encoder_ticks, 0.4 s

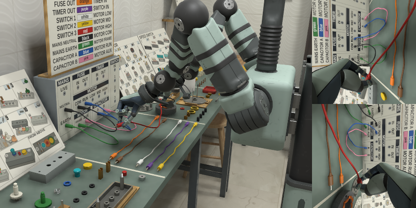R joints 148 10 40 134 57 20 -12, 469 -177 93, 23 -50 -83, 94 35 5, 1, tips 12 30 105, 13 50 106, 5 37 54, -8 35 48. L joints 151 10 41 132 56 16 -14, 473 168 113, 23 50 -83, -94 35 -5, 2, tips 12 -29 105, 13 -50 106, 6 -37 54, -8 -36 48. Torso joints 659. Base. Camera -43 1190 566, 34 -88 -32, -93 -37 3
3729,2166,2501,3568,2696,2280,1906,1,12,30,105,13,50,106,5,37,54,-8,35,48,3764,2160,2518,3546,2690,2228,1887,2,12,-29,105,13,-50,106,6,-37,54,-8,-36,48,659,0,0,2048

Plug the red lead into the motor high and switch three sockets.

3745,2476,2435,3548,2447,2338,1347,0,14,42,101,15,39,101,5,38,54,-8,36,47,3735,2215,2582,3466,2535,2265,1612,0,13,-35,103,14,-44,104,6,-38,55,-8,-35,49,659,0,0,2048
